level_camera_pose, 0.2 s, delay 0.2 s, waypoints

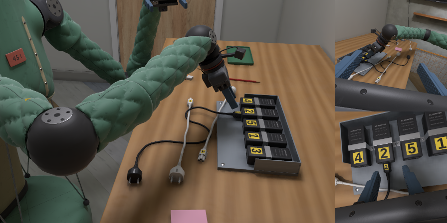R 198 493 896, 51 86 -3, -5 0 -100, 45. L 6 298 1212, 24 7 -97, -97 4 -24, 110. Camera 576, 1 51 86, 100 -1 0
R550623474551586497495500400045 L501574553524507403403504476110

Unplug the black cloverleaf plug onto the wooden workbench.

R552631477551586497494500400045
